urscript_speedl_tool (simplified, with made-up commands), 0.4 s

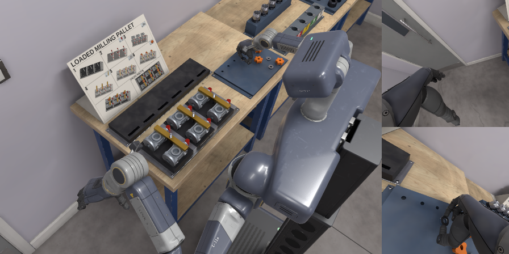R 295 1189 1282, 0 100 0, -52 0 85, 14, tips 17 22 106, 19 58 108, 6 44 65, -10 41 59, -21 41 53. L -210 943 414, 7 99 -13, 97 -10 -24, 96, tips 15 12 123, 21 -106 124, 4 -106 125, -13 -107 122, -28 -104 102. Base. Camera 1215, 3 81 59, 100 -3 0

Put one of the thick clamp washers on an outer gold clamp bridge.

right: speedl(in_tool([0.210, -0.093, -0.062, 0.01, 0.02, -0.22]), a=5)
right: rq_move(230)
right: set_thumb([0.000, 0.000, 0.000])
right: set_index([0.000, 0.000, 0.000])
right: set_middle([0.000, 0.000, 0.000])
right: set_ring([0.000, 0.000, 0.000])
right: set_little([0.000, 0.000, 0.000])
left: speedl(in_tool([0.000, 0.000, 0.000, 0.00, 0.00, 0.00]), a=5)
left: rq_move(0)
left: set_thumb([0.000, 0.000, 0.000])
left: set_index([0.000, 0.000, 0.000])
left: set_middle([0.000, 0.000, 0.000])
left: set_ring([0.000, 0.000, 0.000])
left: set_little([0.000, 0.000, 0.000])
set_base([0.000, 0.000, 0.000])
